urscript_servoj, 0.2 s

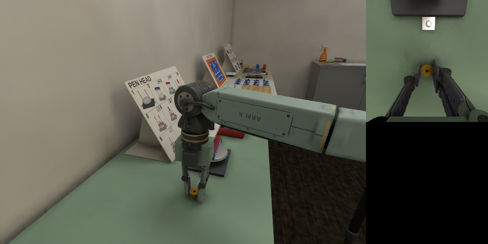R joints -57 96 88 88 84 92 72, 777 119 822, 0 0 -100, -97 25 0, 25. Torso joints 590. Camera 761 541 1186, 9 -92 -38, -100 -9 -2
servoj([-0.9870, 1.6786, 1.5326, 1.5402, 1.4669, 1.6120, 1.2616])
rq_move(202)
set_torso([0.590])

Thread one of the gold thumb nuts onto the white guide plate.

servoj([-0.9804, 1.7123, 1.5119, 1.5371, 1.4344, 1.6335, 1.1064])
rq_move(254)
